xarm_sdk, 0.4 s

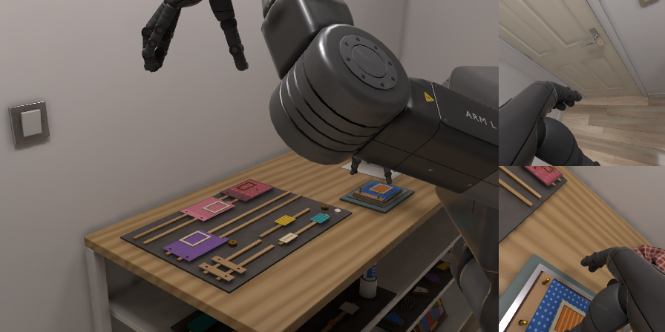R 95 -706 71, 0 0 -100, 81 -59 0, 96, tips 16 -12 123, 24 106 124, 6 106 125, -10 40 66, -21 39 60. L 465 82 531, 0 0 -100, -100 0 0, 96, tips 15 12 123, 21 -106 124, 4 -106 125, -13 -107 122, -28 -104 102. Base. Camera 331 787 646, 8 -93 -35, -100 -9 0
right.set_servo_cartesian([95.3, -705.5, 71.2, 179.9, 0.1, 54.1])
right.set_gripper_position(850)
right.move_thumb(15.6, -12.5, 122.8)
right.move_index(24.0, 106.1, 124.2)
right.move_middle(5.9, 106.1, 125.3)
right.move_ring(-9.6, 40.3, 65.8)
right.move_little(-21.3, 38.9, 59.6)
left.set_servo_cartesian([464.8, 81.7, 531.3, 179.9, 0.0, -90.0])
left.set_gripper_position(850)
left.move_thumb(15.1, 12.0, 123.1)
left.move_index(21.1, -105.7, 124.2)
left.move_middle(4.0, -106.2, 125.3)
left.move_ring(-12.5, -106.9, 121.5)
left.move_little(-28.1, -104.4, 102.2)
base.move(0.0, 0.0, 0.0)

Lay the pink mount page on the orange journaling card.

right.set_servo_cartesian([191.5, -673.9, 73.2, 179.5, 0.0, 54.1])
right.move_thumb(15.5, -12.5, 122.7)
right.move_index(23.8, 105.2, 124.9)
right.move_middle(6.0, 106.3, 125.2)
right.move_ring(-9.7, 39.7, 65.8)
right.move_little(-20.4, 39.0, 59.7)
left.set_servo_cartesian([465.9, 81.6, 531.0, 179.9, -0.1, -90.0])
base.move(0.1, 0.0, 0.0)
